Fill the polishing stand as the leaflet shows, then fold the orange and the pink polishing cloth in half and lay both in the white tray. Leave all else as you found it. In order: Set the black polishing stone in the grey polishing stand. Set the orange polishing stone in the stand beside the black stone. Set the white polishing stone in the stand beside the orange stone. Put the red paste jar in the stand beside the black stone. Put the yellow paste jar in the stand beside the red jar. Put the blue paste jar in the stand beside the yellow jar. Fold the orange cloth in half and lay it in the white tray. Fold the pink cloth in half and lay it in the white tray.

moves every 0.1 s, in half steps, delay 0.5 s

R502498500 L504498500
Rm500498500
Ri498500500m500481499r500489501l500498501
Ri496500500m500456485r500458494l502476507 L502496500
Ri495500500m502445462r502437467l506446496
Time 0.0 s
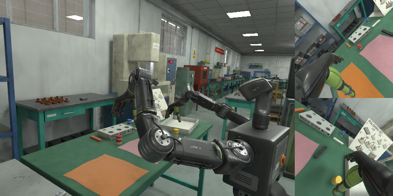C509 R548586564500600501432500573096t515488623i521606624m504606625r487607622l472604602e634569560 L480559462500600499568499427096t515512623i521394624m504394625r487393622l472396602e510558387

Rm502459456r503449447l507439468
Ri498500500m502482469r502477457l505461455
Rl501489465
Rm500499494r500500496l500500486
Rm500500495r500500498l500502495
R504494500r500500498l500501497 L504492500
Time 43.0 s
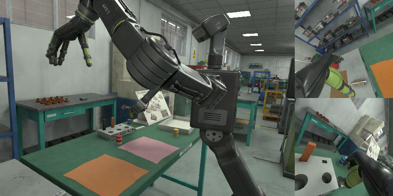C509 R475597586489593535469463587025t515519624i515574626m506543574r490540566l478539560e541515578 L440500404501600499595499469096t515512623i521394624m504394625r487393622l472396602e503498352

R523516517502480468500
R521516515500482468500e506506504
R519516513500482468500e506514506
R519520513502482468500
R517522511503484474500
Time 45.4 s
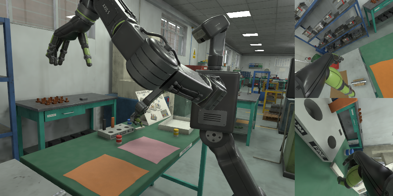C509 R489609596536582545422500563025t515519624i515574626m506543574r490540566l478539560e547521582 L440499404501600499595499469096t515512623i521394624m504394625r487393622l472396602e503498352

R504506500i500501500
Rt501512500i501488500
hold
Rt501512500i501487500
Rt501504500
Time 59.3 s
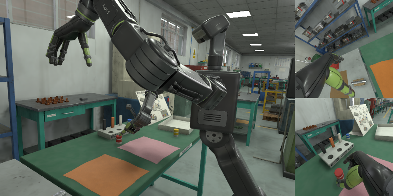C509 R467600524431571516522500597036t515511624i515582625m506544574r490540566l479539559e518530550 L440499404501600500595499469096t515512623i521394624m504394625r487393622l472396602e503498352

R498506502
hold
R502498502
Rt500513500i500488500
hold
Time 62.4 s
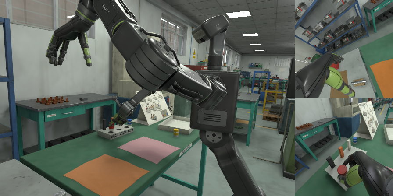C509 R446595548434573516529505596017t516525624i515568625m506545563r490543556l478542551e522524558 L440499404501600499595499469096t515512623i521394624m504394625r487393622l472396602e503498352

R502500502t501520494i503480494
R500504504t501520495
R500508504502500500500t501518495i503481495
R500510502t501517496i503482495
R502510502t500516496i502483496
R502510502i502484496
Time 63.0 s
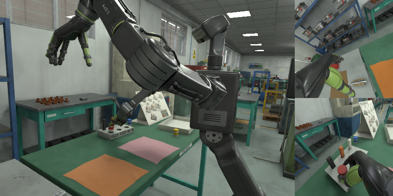C509 R446596549434573516529505596016t515525624i515568625m506545563r490543556l478542551e522525557 L440499404501600500595499469096t515512623i521394624m504394625r487393622l472396602e503498352

R502508502t500515496i502485496
R502506502t501514497i503487496
R504502502t501512498i502488497
R504500502
Rt501515496i501486496
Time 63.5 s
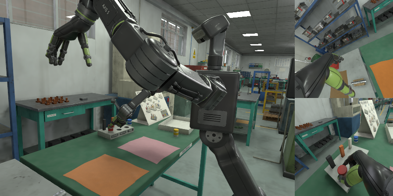C509 R445599549434573517529504596017t515524624i515568625m506545563r490543556l478542551e521527556 L440499404501600500595499469096t515512623i521394624m504394625r487393622l472396602e503498352

hold
hold
R502502502t501514497
R502508502498500502500t501515496
R504514500496500504500
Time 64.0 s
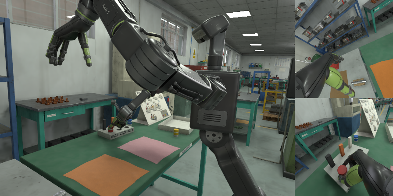C509 R445601549434573517529504596017t514524624i515568625m506545563r490543556l478542551e521528556 L440499404501600500595499469096t515512623i521394624m504394625r487393622l472396602e503498352

R504516502
R504514502
R502510502t501512497i502488497
Rt500504499i501496499
Rt500499500i500501500
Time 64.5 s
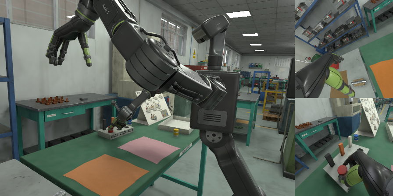C509 R445602550434573516529505596017t514524624i515568625m506545563r490543556l478542551e521528556 L440499404501600500595499469096t515512623i521394624m504394625r487393622l472396602e503498352

Rt500497500i500503500
Rt500495500i500505500
Rt501492500i500509500m500499505r500498503l500500503
Rt501494500i500507500m500499506r500499503l500499503
Rt501497500m500500506r500498506l501498506
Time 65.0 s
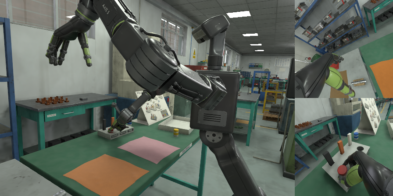C509 R445605550433572516529506596018t514523624i515569625m506545563r490543556l478542551e521531556 L440499404501600500595499469096t515512623i521394624m504394625r487393622l472396602e503498352

Rm500500506
Rm500500505l500500503
Rm500499504r500500502l500500502
Rr500500502
Rm500500501r500500502
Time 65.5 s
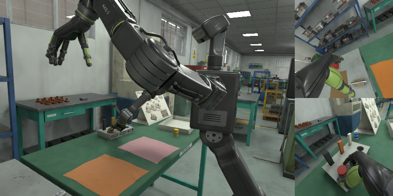C509 R445605550433573516529506596030t515516624i515578625m506544568r490542560l478540555e521531556 L440499404501600500595499469096t515512623i521394624m504394625r487393622l472396602e503498352

R504494500r500500502l501500501
R512476497
R522458497
R526448497
R526450497
R516468497
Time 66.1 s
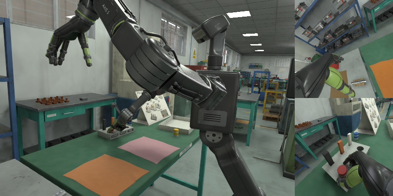C509 R445605550433573516529506596030t515515624i515578625m506543574r490541564l478540559e521531556 L440499404501600500595499469096t515512623i521394624m504394625r487393622l472396602e503498352

hold
hold
hold
hold
hold
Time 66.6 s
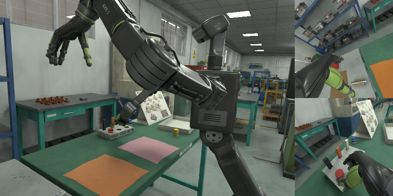C509 R450594548433572516529506596030t515515624i515578625m506544574r490541565l479540559e524524560 L440499404501600500595499469096t515512623i521394624m504394625r487393622l472396602e503498352

R526498503500510500500t500496500i500504500
R552498505500520500500
R577500508500528500500
R589500509502532500500
R595498509502536498500e506504508
R594496507502536498500e502488504
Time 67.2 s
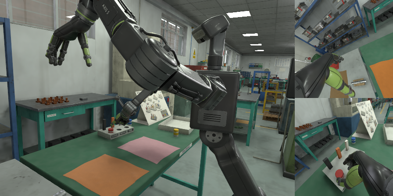C509 R450594548433573516529506596030t515515624i515578625m506544574r490541565l479540559e524523561 L440500404501600500595499469096t515512623i521394624m504394625r487393622l472396602e503498352

R597494509504536498500e500480502
R595496509502536498500e496474496
R595496509502538498500e496472498
R595494509502538498500e500474500 Le498498502
R595494509502538498500e502476502
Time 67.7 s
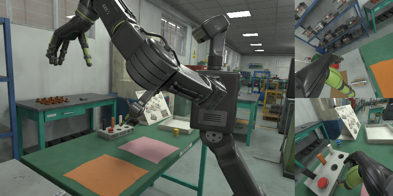C509 R473594551441573534555505583036t515512624i515582625m506544574r490541565l479540559e526524564 L440499404501600500595499469096t515512623i521394624m504394625r487393622l472396602e503498352

R597496511502538498500e506484506
R595496511502538498500e513494513
R595498509502538498500e521510523
R595498509502538500500
R595500511502536500500
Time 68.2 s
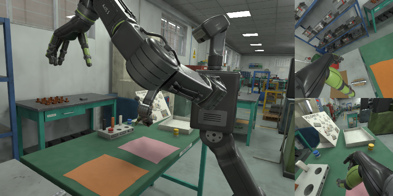C509 R498593553456573553579503561036t515512624i515582625m506544574r490541565l479540559e527517565 L440500404501600499595499469096t515512623i521394624m504394625r487393622l472396602e503498352

R593502513502536498500
R593506513502538498500
R591510513502536498500
R589514513502534498500
R577520514500526500500
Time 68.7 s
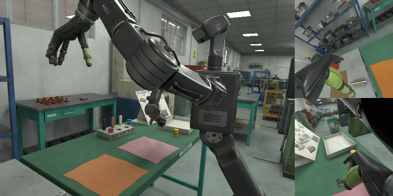C509 R524593556477572566595502531036t515512624i515582625m506544574r490541565l479540559e533518571 L440499404501600500595499469096t515512623i521394624m504394625r487393622l472396602e503498353

R559524513500516500500
R536518508
R518510505
hold
hold
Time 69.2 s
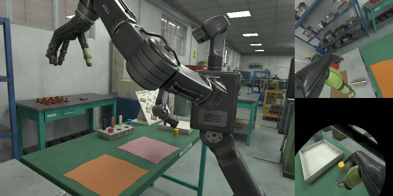C509 R547595559498571571600500502036t515512624i515582625m506544574r490541565l479540559e543522579 L440499404501600500595499469096t515512623i521394624m504394625r487393622l472396602e503498353

hold
hold
hold
R500508508
R499518516
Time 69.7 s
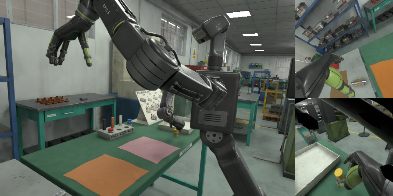C509 R556599562503571571600500495036t515512624i515582625m506544574r490541565l479540559e548525582 L440499404501600500595499469096t515512623i521394624m504394625r487393622l472396602e503498353

R501528522e502502502
R503532522e502508500
R501526518
R503516512
R502506506
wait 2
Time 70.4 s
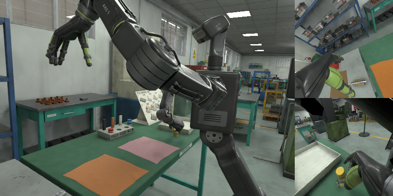C509 R555603564503571571600500495036t515512624i515582625m506544574r490541565l479540559e549526583 L440499404501600500595499469096t515512623i521394624m504394625r487393622l472396602e503498352

Rt500507500i500494500
Rt500513500i500488500
Ri500488500
Rt500502500i500498500
Rt501509498i502490498m500500498r500500499l500500499
Rt502525492i503475492m500500497r500500497l500500497
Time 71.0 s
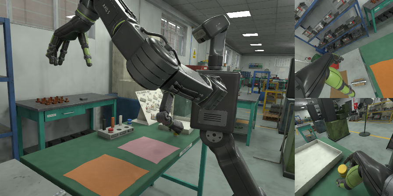C509 R555607567503571571600500495036t515512624i515582625m506544574r490541565l479540559e549527583 L440499404501600499595499469096t515512623i521394624m504394625r487393622l472396602e503498352

Rt503535487i505466487m500500497
Rt503532488m500500497r500500497
Rt504533488i506467487m500500497r500500497l501501498
Rt504532488i506468488m500500497l501501498
Rt503530489i505471489m500500497r500500497l500501498
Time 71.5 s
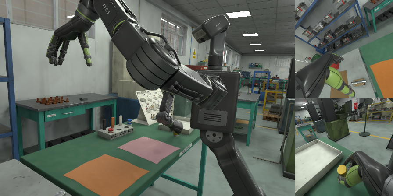C509 R555607567503571571600500496018t515524624i516570625m506544573r490541565l479540559e549527583 L440499404501600500595499469096t515512623i521394624m504394625r487393622l472396602e503498352

Rt503526491i505474491m500500497l500500498
Rt502522493i504477493m500500497r500501497l500500498
R498496500t501518495i503481495m500500497l500500498
R482484499500496500500t502517496i502482495m500501498r500501498l500501498
R462470498500488500500t502516496m500501498
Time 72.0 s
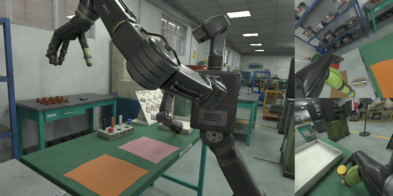C509 R555607567503571571600500495015t515526624i515569625m506544568r490541561l479540555e549527583 L440499404501600499595499469096t515512623i521394624m504394625r487393622l472396602e503498352

R440464497500478502500t502516496i502483495m500501499r499501499l500501499
R422462498500472502500t502515496i502484496
R412466497500470502500t502516496i502483495
R410472497500468500500t502517496r500501499
R408476499500468502500t502518495i502481494e460472470
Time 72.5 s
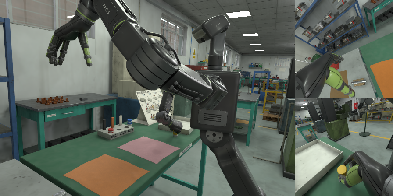C509 R553606567502571571600500497016t515526624i515569625m506544564r490542557l478541552e549526583 L440499404501600499595499469096t515512623i521394624m504394625r487393622l472396602e503498352

R408478499500468502500t502519495e465472472
R410482499500468502500e466476470
R410486497500468502500
R406486499500468502500
R406488499498468502500
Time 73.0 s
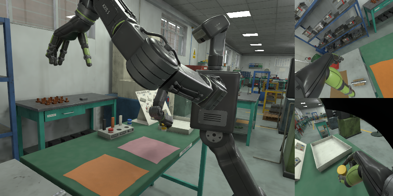C509 R529596566482571568597501524017t515525624i516569625m506545563r490543556l478542551e538518575 L440499404501600499595499469096t515512623i521394624m504394625r487393622l472396602e503498352

R408490499498468502500
R408494499498468504500
R408496499500468504500
R406498501500466502500
R404502501498466502500
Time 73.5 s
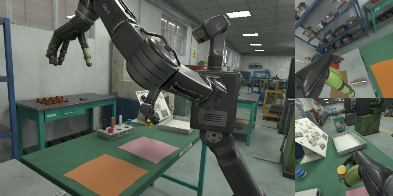C509 R505593565464571561587502549017t515525624i515569625m506545563r490543556l478542551e531514569 L440499404501600500595499469096t515512623i521394624m504394625r487393622l472396602e503498352

R408508499498468502500e487524487
R424514500500476502500e494542496
R444518501500484502500e496542498
R468514502498490502500
R486510501
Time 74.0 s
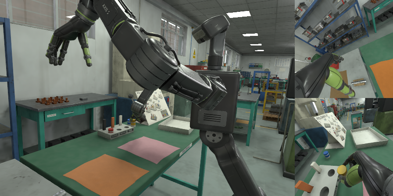C509 R478591564447570547569503572017t515525624i515569625m506545563r490543556l478542551e526512563 L440499404501600499595499469096t515512623i521394624m504394625r487393622l472396602e503498352

hold
R502500500500500502500
hold
hold
R502502504
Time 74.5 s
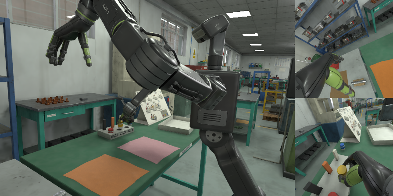C509 R459595563439570536554503584017t515525624i515569625m506545563r490543556l478542551e524519560 L440500404501600499595499469096t515512623i521394624m504394625r487393622l472396602e503498352

R500506504500500502500
R498508504500500504500
R500510502
R500510502
R502508502
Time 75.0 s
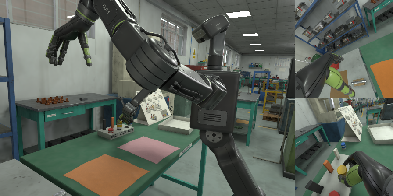C509 R458595563438570536553504585017t515525624i515569625m506545563r490543556l478542551e523520560 L440499404501600500595499469096t515512623i521394624m504394625r487393622l472396602e503498352

R502506502
R502506500
hold
hold
R504498502
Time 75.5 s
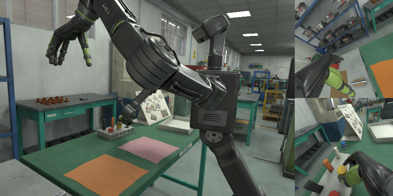C509 R457598564437569536553505585017t515525624i515569625m506545563r490543556l478542551e523522559 L440499404501600500595499469096t515512623i521394624m504394625r487393622l472396602e503498352

hold
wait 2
R502502502
R502508502
R504514502502500502500
R504516502
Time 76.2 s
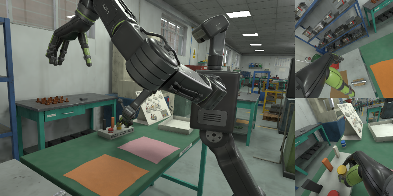C509 R457600564437569536553505585017t515525624i515569625m506545563r490543556l478542551e523523559 L440499404501600500595499469096t515512623i521394624m504394625r487393622l472396602e503498352

R504514502
R502510502t502514497i502486497
Rt501505499i501495499
Rt500499500i500501500
Rt500497500i500503500
Rt500495500i500505500
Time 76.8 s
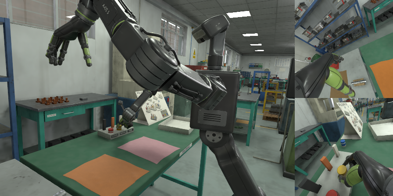C509 R457603564436568536553504585017t515525624i515569625m506545563r490543556l478542551e522526558 L440499404501600500595499469096t515512623i521394624m504394625r487393622l472396602e503498352

Rt500492500i500508500m500499505r500498504l501498502
Ri500505500m500499506r500499504l500499503
Rt500496500m500500506r500498507l501498506
Rm500500506
Rm500500505r500500504l500500503
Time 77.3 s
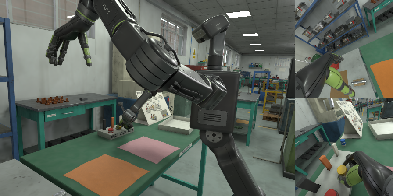C509 R457604564436568536553504585022t515522624i515572625m506545563r490543556l478542551e522526558 L440499404501600500595499469096t515512623i521394624m504394625r487393622l472396602e503498352

Rr500500502l500500502
Rm500500502r500500502l500500502
hold
R504496500r500500502
R512478495
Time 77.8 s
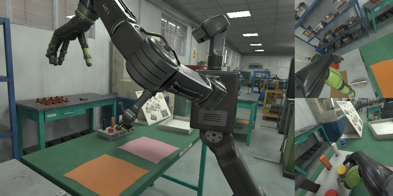C509 R457604564436568536553504585030t515516624i515578625m506544572r490541563l479540557e522526558 L440499404501600500595499469096t515512623i521394624m504394625r487393622l472396602e503498352

R522458491
R525448489
R523450489
R516470493
R506490498
hold
R500498502
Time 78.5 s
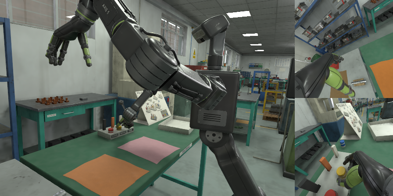C509 R460599562436568536553504585030t515516624i515578625m506544574r490541566l478540559e524521561 L440499404501600500595499469096t515512623i521394624m504394625r487393622l472396602e503498352

hold
hold
R509500526t500496500i500505500
R515500551500500498500
R522498577
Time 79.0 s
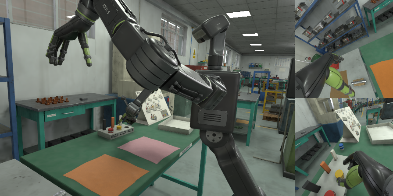C509 R462594561436568536553504585030t515516624i515578625m506544574r490541566l478540559e524518562 L440499404501600500595499469096t515512623i521394624m504394625r487393622l472396602e503498352

R527496589500500498500e549502554
R529494597500502498500e555504553
R529494597502502498500
R527494595502500498500
R527496593500500498500e556506541
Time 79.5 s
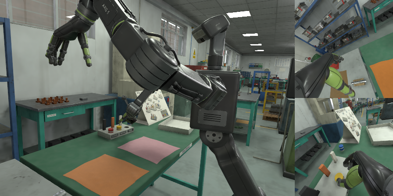C509 R463594566437568537553504585034t515513624i515581625m506544574r490541566l478540559e527518565 L440500404501600500595499469096t515512623i521394624m504394625r487393622l472396602e503498352

R525502595500500496500e552514535
R523512595
R516522573
R511528552502502500500
R506522530
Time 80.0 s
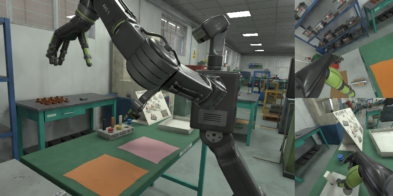C509 R471593594439569537554502584036t515512624i515582625m506544574r490541566l478540559e544518580 L440499404501600500595499469096t515512623i521394624m504394625r487393622l472396602e503498352

R503512512
R502502502500500500500
hold
R502498500
hold
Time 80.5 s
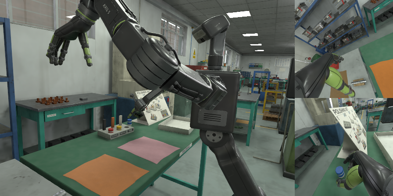C509 R475598613440571538554500584036t515512624i515582625m506544574r490541566l478540559e550521583 L440499405501600499595499469096t515512623i521394624m504394625r487393622l472396602e503498352

R500500500
R496506504
R490514509
R487522511
R487526511
R490522509
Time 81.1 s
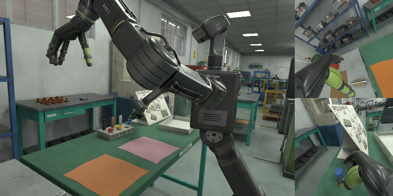C509 R475599615441571538554500584036t515512624i515582625m506544574r490541566l478540559e549522583 L440499404501600499595499469096t515512623i521394624m504394625r487393622l472396602e503498352

R494514506
R498506502
hold
hold
Rt500507500i500494500
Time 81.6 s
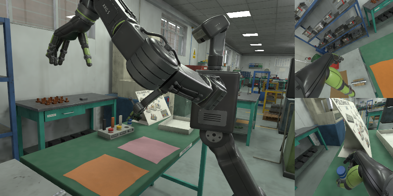C509 R472604617441571538554500584036t515512624i515582625m506544574r490541566l478540559e546526581 L440499404501600499595499469096t515512623i521394624m504394625r487393622l472396602e503498352

Rt500513500i500488500
Ri500488500
Rt500502500i500497500
Rt501511498i502488498m500500498r500500498l501500499
Rt502525493i503474492m500500497r500500497l501500497
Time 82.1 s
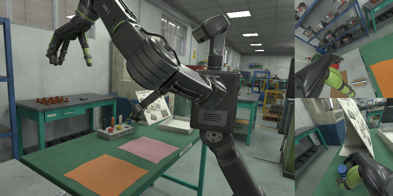C509 R471606617441571538554500584036t515512624i515582625m506544574r490541566l478540559e545527580 L440499404501600499595499469096t515512623i521394624m504394625r487393622l472396602e503498352

Rt504535487i505466486m500500497r500500497
Rt504532488i505469487m500500497r500500497
Rt503531488i505469488m500500497r500500497l500500498
Rt503528490i505472490m500500497r500500497l500500498
Rt502525492i503475491m500500497r500500497l500500498
